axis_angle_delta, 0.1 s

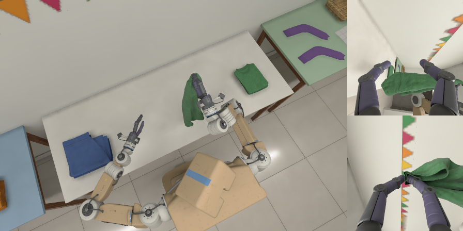R 459 -138 720, 97 0 26, 26 0 -97, 0, tips 0 -7 147, 0 8 148. L 493 153 411, 70 -70 -14, 10 -10 99, 66, tips 0 41 146, 0 -41 147. Base. Camera 85 120 1512, 30 -12 -94, -43 -90 -2

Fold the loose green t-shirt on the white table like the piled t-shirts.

right position: 0.1 -0.1 -2.2; rotation: 0.00 1.00 0.00 1.6; thumb: 0.0 2.8 -1.7; index: 0.0 -3.8 -2.5
left position: 0.0 0.0 0.0; gripper: 6.6; thumb: 0.0 0.0 0.0; index: 0.0 0.0 0.0
base: 0.0 0.0 0.0
